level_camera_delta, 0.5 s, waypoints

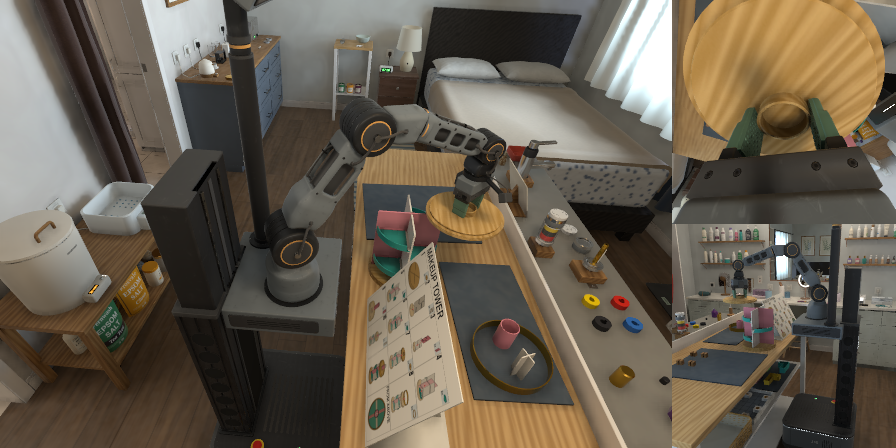R 388 589 802, 1 100 0, -77 1 -63, 57. Base. Camera 900, 2 64 77, 100 -3 0

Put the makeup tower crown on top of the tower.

R387492539500497500490
